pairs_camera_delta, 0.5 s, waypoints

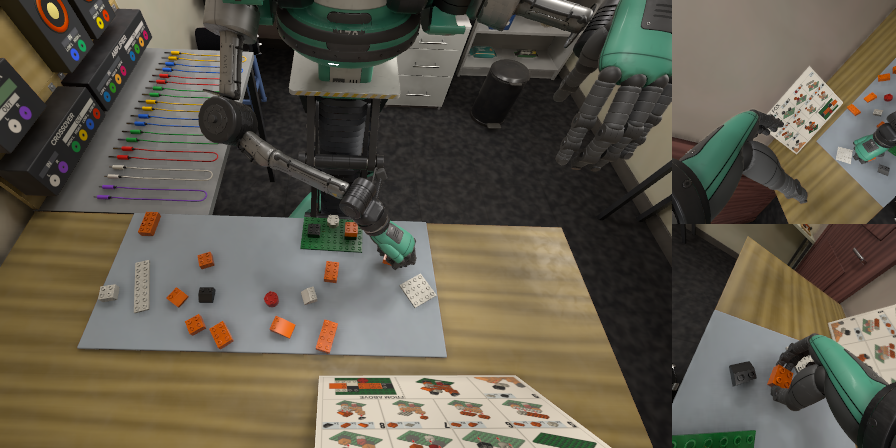R 138 78 774, -4 53 84, 92 34 -18, 27, tips 15 24 124, 23 66 126, 6 66 125, -10 40 63, -21 39 57. L 281 -124 384, -3 52 85, 28 -81 51, 96, tips 15 12 123, 21 -106 124, 4 -106 125, -13 -107 122, -28 -104 102. Base. Camera 739, 3 -53 -85

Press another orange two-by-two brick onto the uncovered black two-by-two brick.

R: position x=-82 y=-59 z=-31 rotation rx=+0.4 ry=-4.9 rz=-8.2 grip=-15 thumb thumb_x=+2 thumb_y=+23 thumb_z=-7 index index_x=-1 index_y=-14 index_z=-4 middle middle_x=+0 middle_y=-11 middle_z=-4 ring ring_x=+0 ring_y=+1 ring_z=-5 little little_x=+0 little_y=+1 little_z=-4 | L: position x=+0 y=+0 z=+0 | base forward=+0 left=+0 turn_left=+0.0
